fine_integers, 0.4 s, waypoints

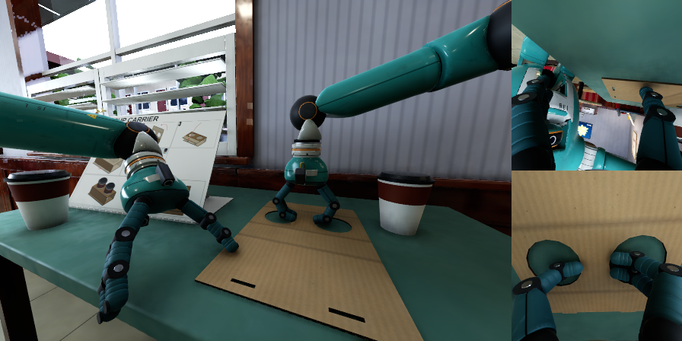R 507 -214 -1, 0 -1 -100, 56 83 -1, 35, tips 0 -27 130, 12 25 130, -12 25 130. L 385 16 26, -64 -44 -63, 64 -75 -13, 126, tips 0 73 146, 12 -74 147, -12 -74 147. Base. Camera 177 -21 168, 96 -23 -14, -23 -97 0
50694,-21351,-60,9194,30019,-176,3491,0,-2697,12963,1151,2510,13015,-1151,2499,13026,38479,1550,2641,24887,10073,-12452,12610,0,7318,14617,1151,-7404,14655,-1151,-7404,14655,0,0,0

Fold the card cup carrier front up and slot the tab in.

50743,-21317,444,9079,29635,-344,1994,0,-1103,12162,1151,1208,12516,-1152,1198,12525,38372,1588,1748,25090,10495,-12736,12610,0,7633,14511,1151,-7404,14656,-1152,-7404,14655,0,19,-2
